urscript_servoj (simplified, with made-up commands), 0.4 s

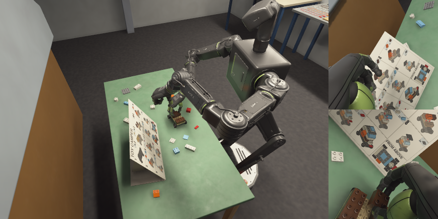R joints 51 41 -82 119 22 -71 66, 424 -87 844, 1 0 -100, 96 29 1, 25, tips 16 26 124, 24 67 125, 6 66 125, -10 43 56, -22 42 51. L joints 96 38 -86 105 74 -67 41, 517 73 1080, 0 0 -100, -86 50 0, 40, tips 15 -9 115, 15 -85 117, 7 -44 74, -10 -40 66, -21 -39 60. Torso joints 456. Base. Camera 567 828 1773, -5 -72 -69, -99 12 -5
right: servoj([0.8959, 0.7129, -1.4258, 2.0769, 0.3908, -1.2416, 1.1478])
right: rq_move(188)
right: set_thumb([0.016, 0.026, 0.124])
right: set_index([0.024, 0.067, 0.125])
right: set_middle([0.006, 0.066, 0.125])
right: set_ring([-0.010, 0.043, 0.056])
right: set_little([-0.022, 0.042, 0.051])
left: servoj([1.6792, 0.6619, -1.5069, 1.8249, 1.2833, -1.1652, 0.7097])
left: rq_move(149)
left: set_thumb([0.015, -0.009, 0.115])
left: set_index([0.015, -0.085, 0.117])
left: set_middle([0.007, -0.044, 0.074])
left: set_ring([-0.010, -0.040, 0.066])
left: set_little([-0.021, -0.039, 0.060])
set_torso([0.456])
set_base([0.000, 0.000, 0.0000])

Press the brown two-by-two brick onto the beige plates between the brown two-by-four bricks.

right: servoj([0.8954, 0.7159, -1.4246, 2.0784, 0.3921, -1.2384, 1.1464])
right: rq_move(226)
right: set_thumb([0.017, 0.059, 0.111])
right: set_index([0.022, 0.051, 0.120])
right: set_middle([0.006, 0.050, 0.118])
right: set_little([-0.021, 0.042, 0.051])
left: rq_move(148)
left: set_thumb([0.016, -0.009, 0.115])
left: set_little([-0.022, -0.039, 0.059])
